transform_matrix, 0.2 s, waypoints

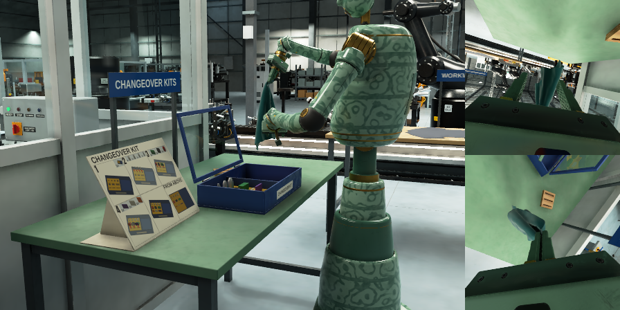R 495 -293 453, 29 39 -87, 52 70 49, 2. L 406 -38 214, 18 -88 -44, 98 20 0, 60. Base. Camera -100 2101 504, 31 -93 -17, -95 -32 -1
right matrix: -0.805 0.518 0.289 0.495 0.593 0.704 0.392 -0.293 0.000 0.487 -0.874 0.453; gripper: 0.002
left matrix: -0.086 0.980 0.179 0.406 0.427 0.198 -0.882 -0.038 -0.900 0.000 -0.435 0.214; gripper: 0.060
base: 0.000 0.000 0.000

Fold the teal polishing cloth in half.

right matrix: -0.716 0.635 0.291 0.498 0.695 0.608 0.384 -0.295 0.067 0.477 -0.876 0.454; gripper: 0.000
left matrix: -0.091 0.975 0.201 0.406 0.410 0.220 -0.885 -0.048 -0.908 0.002 -0.420 0.207
